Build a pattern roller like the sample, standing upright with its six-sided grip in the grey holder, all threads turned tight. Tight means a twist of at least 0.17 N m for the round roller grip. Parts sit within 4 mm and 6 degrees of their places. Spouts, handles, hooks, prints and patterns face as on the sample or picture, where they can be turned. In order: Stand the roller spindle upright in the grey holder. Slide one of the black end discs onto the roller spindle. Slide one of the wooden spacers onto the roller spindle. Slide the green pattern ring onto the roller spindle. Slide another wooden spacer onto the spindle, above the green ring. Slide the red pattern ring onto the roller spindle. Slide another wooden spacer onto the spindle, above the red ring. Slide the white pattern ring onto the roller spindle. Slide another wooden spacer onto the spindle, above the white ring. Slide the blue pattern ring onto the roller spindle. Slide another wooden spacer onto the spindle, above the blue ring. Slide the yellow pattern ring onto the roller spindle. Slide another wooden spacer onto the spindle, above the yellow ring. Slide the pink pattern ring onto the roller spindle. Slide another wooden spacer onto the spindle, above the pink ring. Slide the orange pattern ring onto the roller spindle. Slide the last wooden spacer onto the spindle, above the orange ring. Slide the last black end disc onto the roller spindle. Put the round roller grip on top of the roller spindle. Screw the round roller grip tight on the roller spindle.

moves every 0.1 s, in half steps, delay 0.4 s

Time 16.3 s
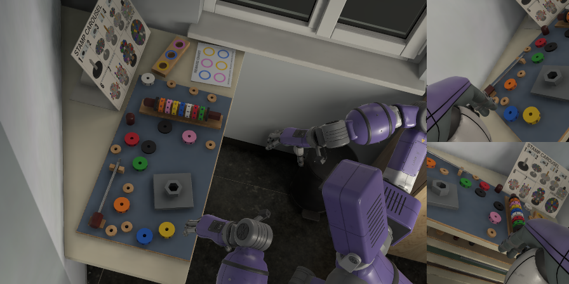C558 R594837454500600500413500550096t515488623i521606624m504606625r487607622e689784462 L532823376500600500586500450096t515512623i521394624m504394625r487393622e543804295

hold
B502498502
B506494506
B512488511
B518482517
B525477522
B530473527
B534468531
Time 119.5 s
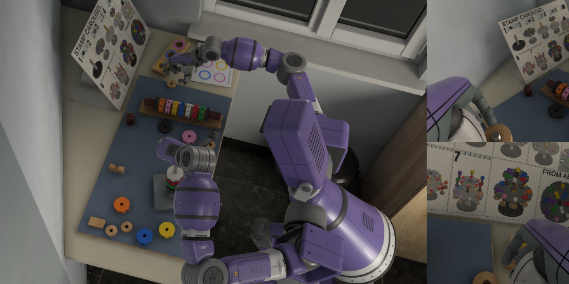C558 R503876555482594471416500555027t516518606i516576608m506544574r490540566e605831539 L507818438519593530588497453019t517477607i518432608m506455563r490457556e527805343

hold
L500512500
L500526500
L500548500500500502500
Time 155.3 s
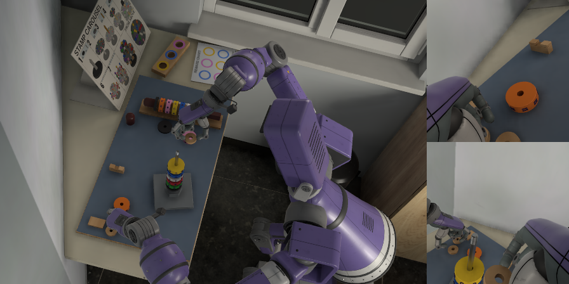C558 R514815448502594466400500494019t517523607i517569608m506545563r489543556e575801521 L470876404507599512584500446027t516482606i516424607m506457575r490460566e532830324

hold
hold
hold
hold
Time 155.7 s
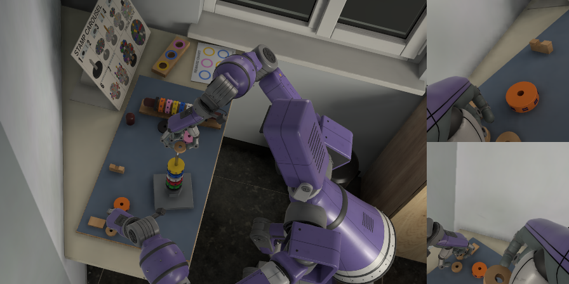C558 R508812437502594466400501496019t517523607i517569608m506545563r489543557e568797514 L470876404507599512584500446027t516482606i516424607m506457575r490460566e532830324

R500504500
R500508502
R500510502
R500512502
R500512500
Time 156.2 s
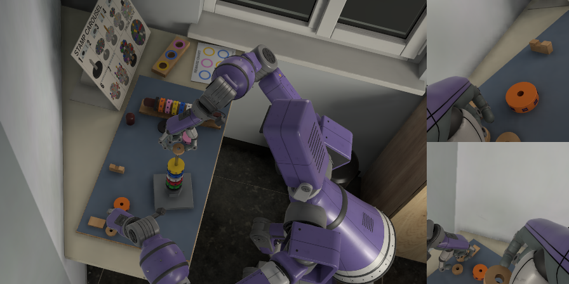C558 R507812437501594466400500496019t517523607i517569608m506545563r489543557e568798514 L470876404507599512584500446027t516482606i516424607m506457575r490460566e532830324

R500512500
R500512500
R500512500
R500512500
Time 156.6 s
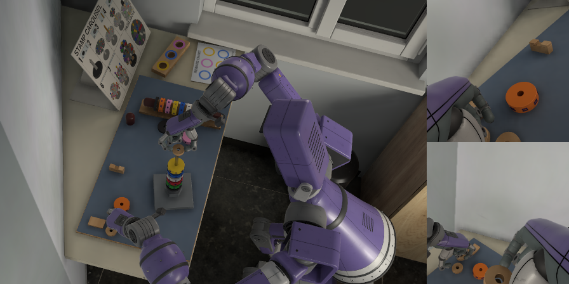C558 R507814437501594466400500496019t517523607i517569608m506545563r489543557e568799515 L470876404507599512584500446027t516482606i516424607m506457575r490460566e532830324

R500510500
R500510500
R500510500
R500508500
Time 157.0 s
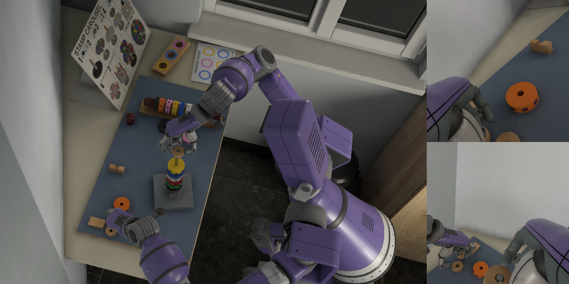C558 R507817437501594466400500496019t517523607i517569608m506545563r489543557e568800515 L470876404507599512584500446027t516482606i516424607m506457575r490460566e532830324

hold
Rt500504498i501492497
Rt500505498r500500499
Rt500507497i502490496
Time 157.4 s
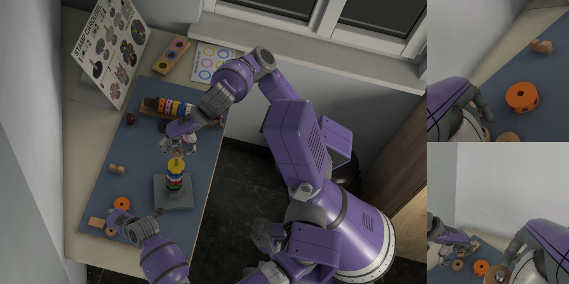C558 R507819437501594466400500496019t517523607i517569608m506545563r489543557e568801516 L470876404507599512584500446027t516482606i516424607m506457575r490460566e532830324

R500502500t500508497i502489496
R500500500
hold
R500502500
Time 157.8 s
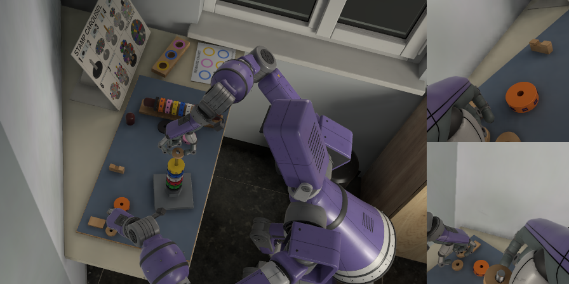C558 R507819437501594466400500496019t517523607i517569608m506545563r489543556e568801516 L470876404507599512584500446027t516482606i516424607m506457575r490460566e532830324

R500504500t499505498i501492497
R500508500t499503499i501494498
Ri501493498
Rt499505498i501492497
Rt499506498i501491497
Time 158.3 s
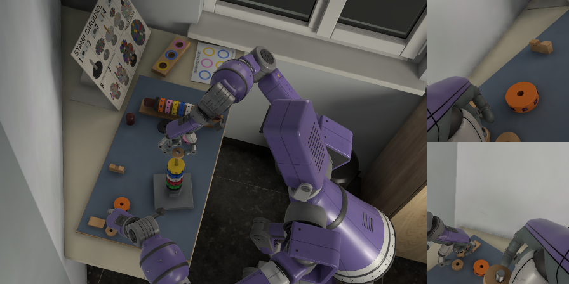C558 R507819437501594466400500496019t517523607i517569608m506545563r489543556e568801516 L470876404507599512584500446027t516482606i516424607m506457575r490460566e532830324

Rt499507498
Rt500508497i502489496
R500504500
R500502500
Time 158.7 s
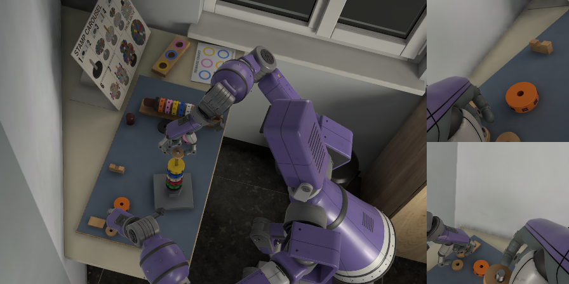C558 R507819437501594466400500496018t517523606i517569607m506545563r489543556e568801516 L470876404507599512584500446027t516482606i516424607m506457575r490460566e532830324

hold
Rt500507498i501491497
R500502500t500503498i501493498
R500504500t500502499i501494499
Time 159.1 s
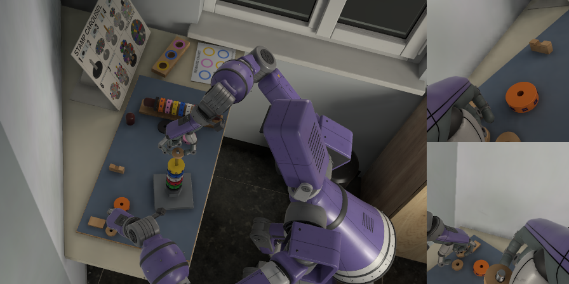C558 R507819437501594466400500496018t517523606i518569607m506545563r489543556e568801516 L470876404507599512584500446027t516482606i516424607m506457575r490460566e532830324

hold
hold
Rr500500501
hold
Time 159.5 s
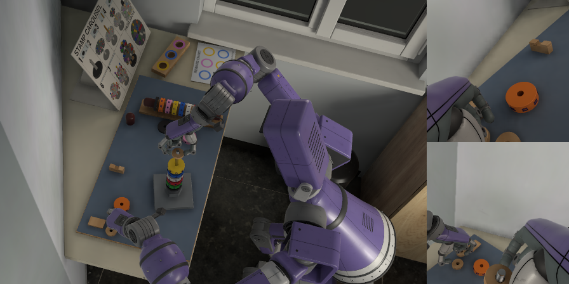C558 R507819437501594466400500496018t517524606i517569608m506545563r489543556e568802516 L470876404507599512584500446027t516482606i516424607m506457575r490460566e532830324

R500504500
R500518500
R500536500
R500558500e503522513
R500570500
R500558500
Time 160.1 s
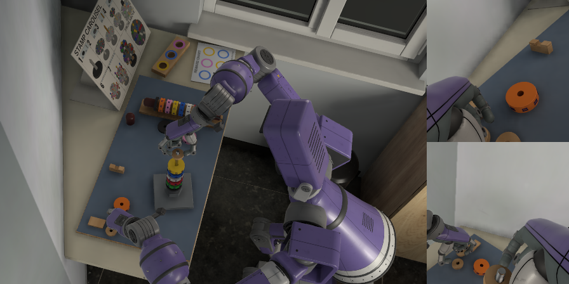C558 R507820437501594466400500496019t517523607i518569609m506545563r489543557e568802516 L470876404507599512584500446027t516482606i516424607m506457575r490460566e532830324

R500536500i500495498
Rt500501500i500498500
Rt500499500i500501500
hold
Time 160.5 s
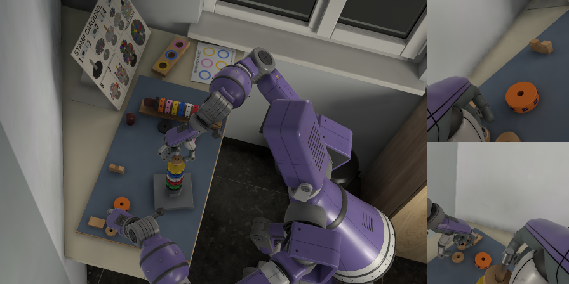C558 R507832437502594466400500496019t517523607i518569609m506545563r489543557e568807519 L470876404507599512584500446027t516482606i516424607m506457575r490460566e532830324

Rt499498500i500502500
Rt500497500i500503500
Rt498494500i499507500m500500502r500499501
Rt498494500m500499506r500499505
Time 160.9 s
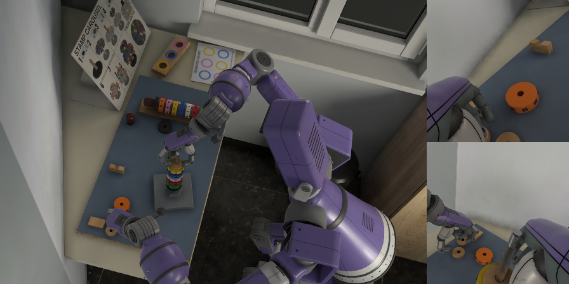C558 R507834437501594466400500496020t517522607i517570608m506545563r489543557e568808519 L470876404507599512584500446027t516482606i516424607m506457575r490460566e532830324

Rt498495500i499506499m500500506r501498506
Rt500497500i499503499m500500506r501498506
Rm500500506r501499505
Rt501502500i500497500
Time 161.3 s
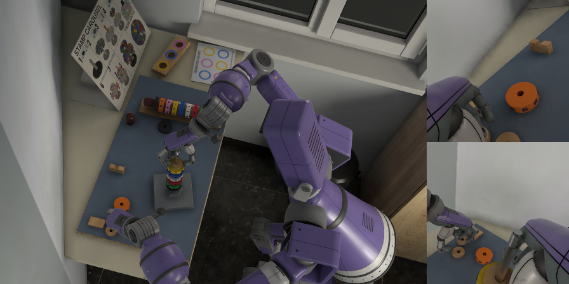C558 R507835437501594466400500496026t516518607i517574608m506545564r489542557e568808519 L470876404507599512584500446027t516482606i516424607m506457575r490460566e532830324

R500500502t501506499i501493499m500499500r500500499
R499500514t501509498i501491498m500500497r500500497
R500498531t500505499i500495499
R500498557500498502500t500499502i500501502m500500499r500500499
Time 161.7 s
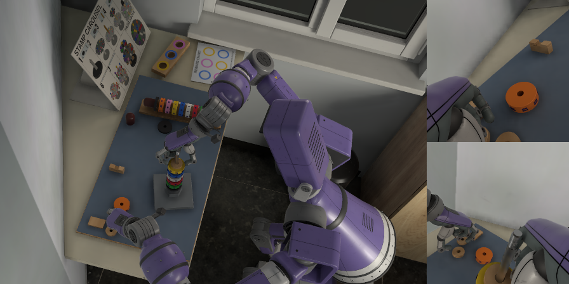C558 R507835437501594466400500496031t516515607i516578607m506544573r490540565e568808519 L470876404507599512584500446027t516482606i516424607m506457575r490460566e532830324

R500502578500496502500t499492506i498508507m500500502r500500502
R506526585500494500500t499489507i498512509m500500504r500500503e557530547
R514552579500494500500i499510506r500500503e562536546
R520570578500492500500t499494504e566546543
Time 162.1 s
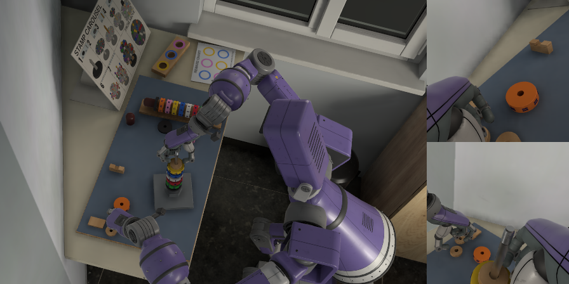C558 R507834441501594466400500496019t516523606i517570606m506544571r490540563e571810522 L470876404507599512584500446027t516482606i516424607m506457575r490460566e532830324

R522574576500492500500t499497502i500502501e569546539
R522576578500492498500
R522576578500492500500
R522580580500492500500
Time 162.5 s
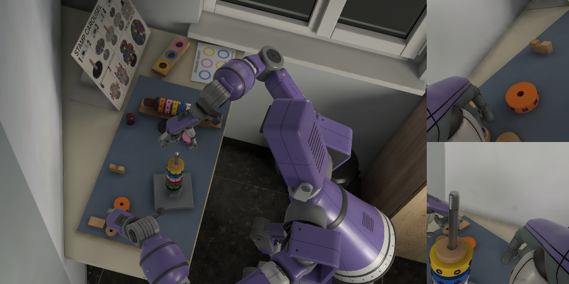C558 R509841458502594466400499492036t515512613i515583615m506544574r490540566e584818532 L470876404507599512584500446027t516482606i516424607m506457575r490460566e532830324

R522578580500492500500t501500500
R522572576500492498500
R522570576500492500500
R517554563500492500500
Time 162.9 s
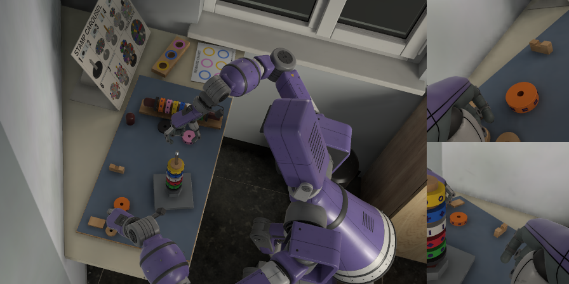C558 R513857474504594466401499486039t514510615i515584616m506544574r490540566e598826538 L470876404507599512584500446027t516482606i516424607m506457575r490460566e532830324

R511534543
R506516522
hold
hold
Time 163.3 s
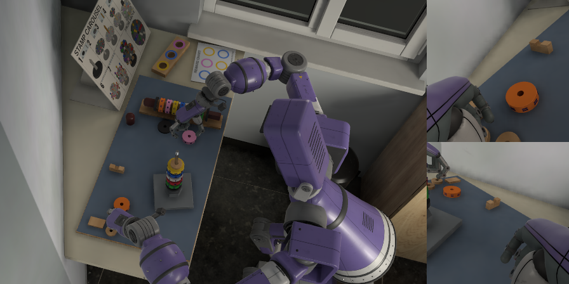C558 R518872490506594466402499481039t516510615i515584616m506544574r490540566e608830540 L470876404507599512584500446027t516482606i516424607m506457575r490460566e532830324

hold
R501512494
R504522491
R506530491
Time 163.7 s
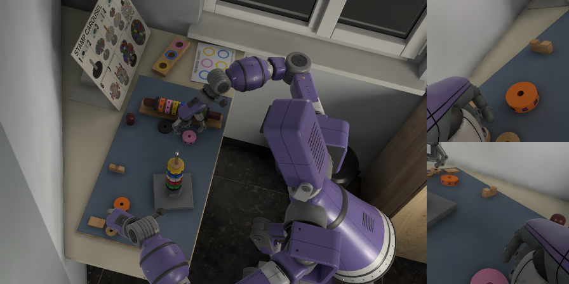C558 R519875494507594466402500479039t516510615i515584616m506544574r490540566e610831540 L470876404507599512584500446027t516482606i516424607m506457575r490460566e532830324

R505526495t499503496i500497496
R502520498t500505493i500495493
R500516500i501495492
Rt501504496i501496496
Rt500501502i500499501
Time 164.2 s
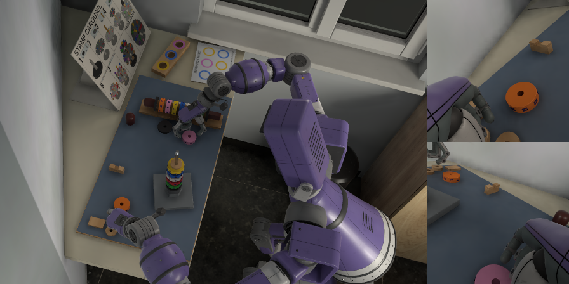C558 R520879492507594466402500479039t516510615i515584616m506544574r490540566e610832540 L470876404507599512584500446027t516482606i516424607m506457575r490460566e532830324

Rt499504502i500496502m500500497r500500498
Rt500507502i501492501r500500497
Rt500508500i501491499m500500497
Rt500508499m500500497r500500497
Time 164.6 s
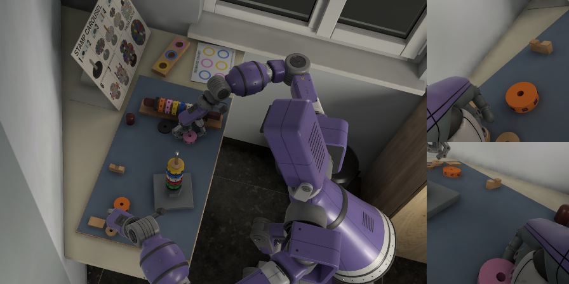C558 R520882492507594466402500479032t516515608i516580608m506544574r490540566e610832540 L470876404507599512584500446027t516482606i516424607m506457575r490460566e532830324

Ri501492498m500500497r500500497
Rm500500497
R500500500m500500497r500500497
R500488498
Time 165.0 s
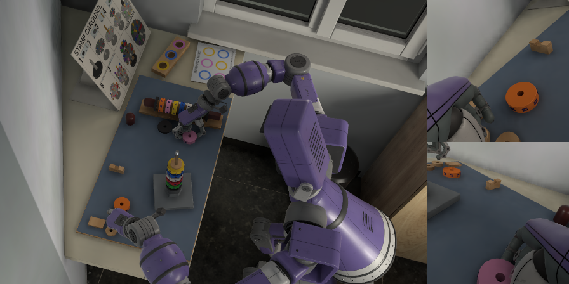C558 R520881492507594466402500479031t515515610i515578610m506544571r490540563e610832540 L470876404507599512584500446027t516482606i516424607m506457575r490460566e532830324

R499470496m500500497r500501497
R496440481e492480500
R493418466500504500500m500500497
R488410450502506500500m500501498r499501499
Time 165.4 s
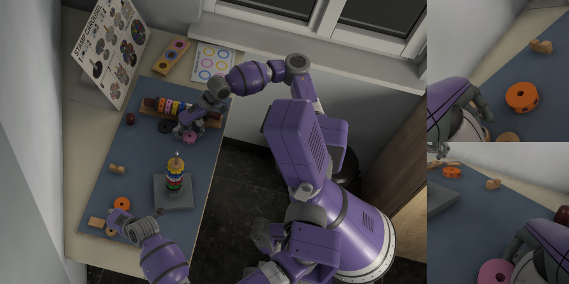C558 R520881492507594466402500479031t515515610i516578610m506544567r490540559e610832540 L470876404507599512584500446027t516482606i516424607m506457575r490460566e532830324

R485410444500506500500
R485408437500506500500
R486410440500506500500t501508498m500500499r500501499
R487410438500506500500e446460484
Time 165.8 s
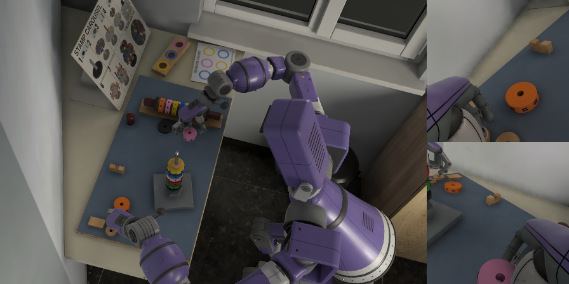C558 R518866486506594466402500482031t515515610i516578610m506544564r490541557e607828540 L470876404507599512584500446027t516482606i516424607m506457575r490460566e532830324

R487408438500506500500e445456482
R487408438500508500500e442450473
R486412440498508500500e445448470
R484410439498506500500e444444464
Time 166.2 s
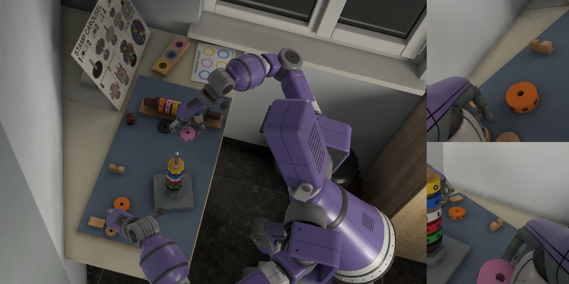C558 R516848474505594466401500486031t515515610i516578610m506545563r490543556e596822537 L470876404507599512584500446027t516482606i516424607m506457575r490460566e532830324

R487410438500506500500
R487410436500506500500
R486414434500506502500
R483438429500506502500
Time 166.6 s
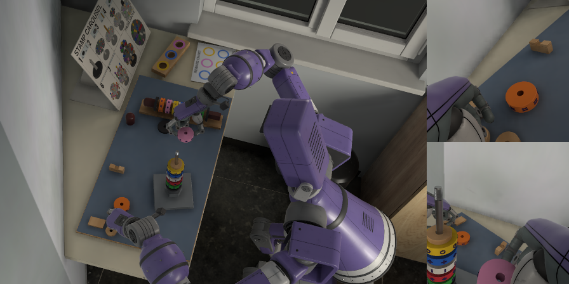C558 R513829461503594466400500491031t515515610i516578610m506545562r490543556e585812531 L470876404507599512584500446027t516482606i516424607m506457575r490460566e532830324

R480460422e441470440
R483486435500502500500e452490455
R490500453
R495504476
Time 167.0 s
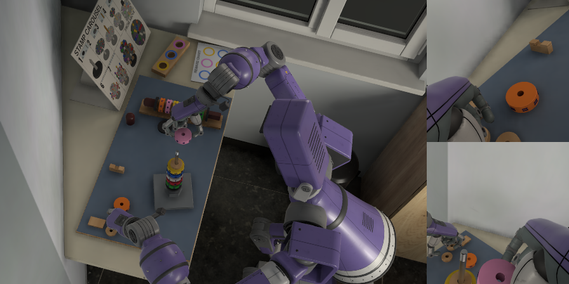C558 R510812447501594466400500496031t515515610i516578610m506545562r490543556e574800520 L470876404507599512584500446027t516482606i516424607m506457575r490460566e532830324

hold
hold
hold
R500502502
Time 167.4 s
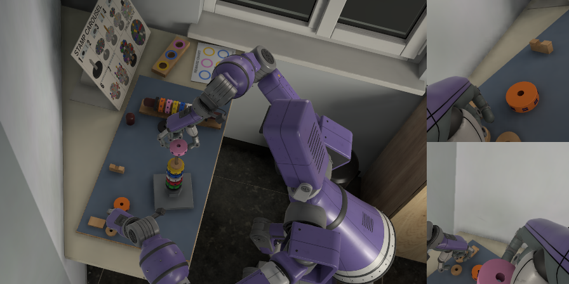C558 R507811437501594466400500496031t515515610i516578610m506545562r490543556e567799513 L470876404507599512584500446027t516482606i516424607m506457575r490460566e532830324

R500506502
R500508502
R500512500
R500512500
R500512500
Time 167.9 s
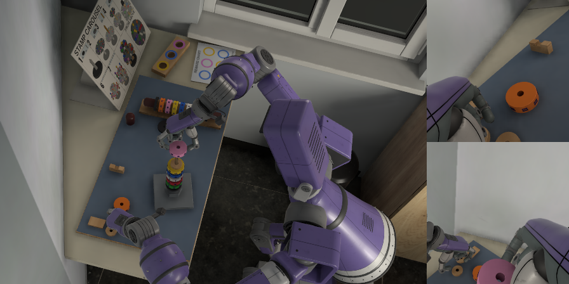C558 R507811437501594466400500496031t515515610i516578610m506545562r490543556e567799514 L470876404507599512584500446027t516482606i516424607m506457575r490460566e532830324

R500512500
R500512500
R500512500
R500512500
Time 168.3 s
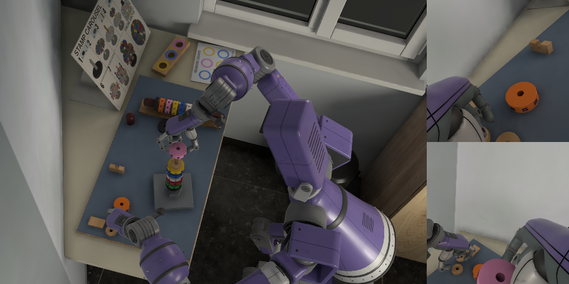C558 R507814437501594466400500496031t515515610i516578610m506545562r490543556e567800514 L470876404507599512584500446027t516482606i516424607m506457575r490460566e532830324

R500512500
R500512500
R500510500
hold
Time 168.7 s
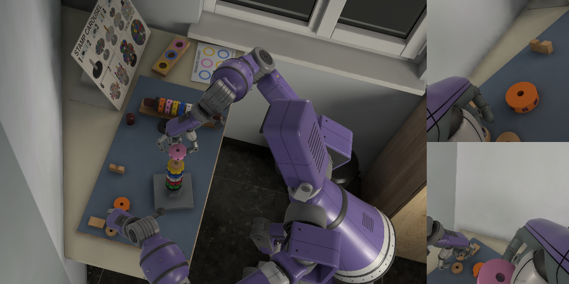C558 R507817437501594466400500496031t515515610i516578610m506545562r490543556e567802515 L470876404507599512584500446027t516482606i516424607m506457575r490460566e532830324

hold
hold
R500514500
R500530500
